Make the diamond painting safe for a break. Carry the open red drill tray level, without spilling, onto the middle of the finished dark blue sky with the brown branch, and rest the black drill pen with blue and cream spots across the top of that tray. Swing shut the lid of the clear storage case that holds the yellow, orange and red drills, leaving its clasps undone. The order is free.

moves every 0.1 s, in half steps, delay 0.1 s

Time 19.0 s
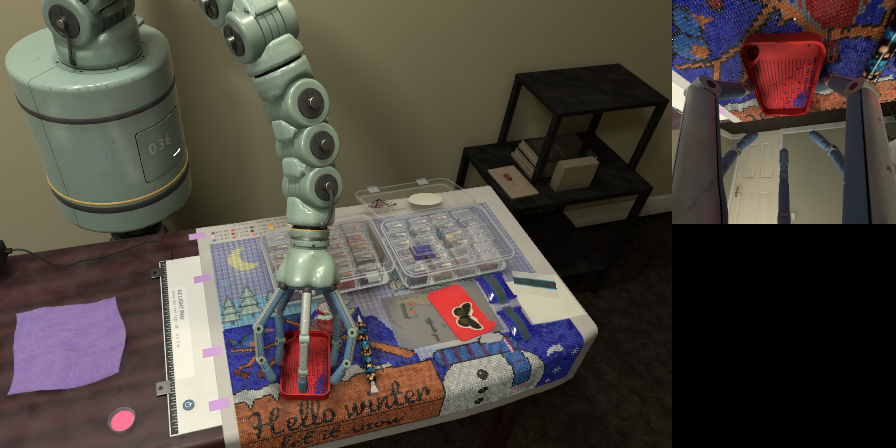C542 R499689372499579438558450435100t500427691i569478691m528539691r471539692l453485692e480582440

R500500500t500499500i501500500
R500498500t500499500m501501500r499501500l499500500
R500496500t500499500i501500500m502502500r498502500l498499500
R500492500t500499500i501500500m502503500r498503500l497499500
R500488500t500497500i503499500m503505500r497505500l494498500
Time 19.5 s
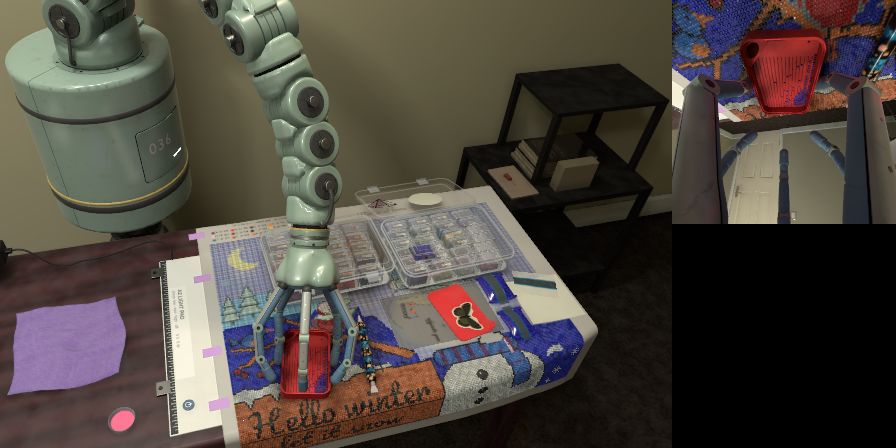C542 R499689372499579438558450435105t500424691i573476691m529540691r470541692l452484692e480582440

R500486500t500495500i508497500m509513500r491513500l485495500
R500482500t500503501i500500501m499498500r501498500l502501500
R507466505502496500500t500512500i499500500m493490500r507491500l511504500
R518450513502490500500t500512500i499500500m493490500r507491500l511504500
R538454528502488500500m494492500r505493500l509503500
